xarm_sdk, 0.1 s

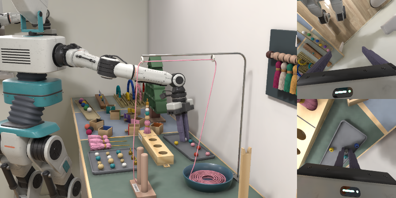R 25 -809 13, -8 -18 -98, 91 -42 0, 17. L 420 180 289, 0 0 -100, 0 100 0, 128. Base. Camera -1427 -1182 548, 91 34 -23, 35 -94 0
right.set_servo_cartesian([24.9, -809.1, 12.7, 179.9, 11.7, 64.8])
right.set_gripper_position(115)
left.set_servo_cartesian([420.1, 180.1, 288.9, -180.0, 0.0, -180.0])
left.set_gripper_position(850)
base.move(0.0, 0.0, 0.0)

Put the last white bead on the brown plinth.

right.set_servo_cartesian([25.6, -807.8, 18.7, 179.9, 11.6, 64.9])
right.set_gripper_position(75)
base.move(-0.1, 0.0, 0.0)
